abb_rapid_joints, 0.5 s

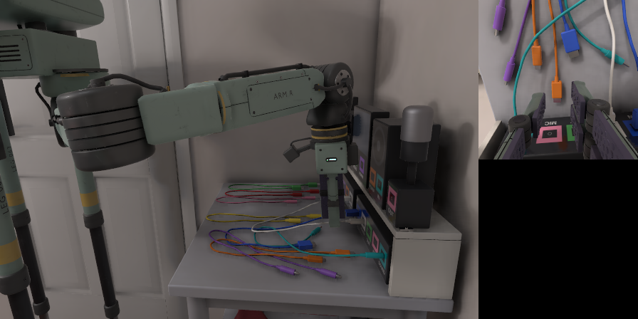R joints 56 94 -85 100 91 -91 50, 757 -58 89, 8 0 -100, 10 99 0, 27. Torso joints 618. Base. Camera 659 -620 350, -14 96 -26, 99 13 -4
MoveAbsJ [56.4,93.5,-84.7,99.9,90.9,-91.4,49.5], vmax, fine, tool0;
g_MoveTo 27.0;
Set_torso [618.1];
Set_base [0.0,0.0,0.0];

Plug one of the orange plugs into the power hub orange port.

MoveAbsJ [56.7,90.6,-86.7,100.4,87.4,-89.7,49.0], vmax, fine, tool0;
Set_torso [620.6];
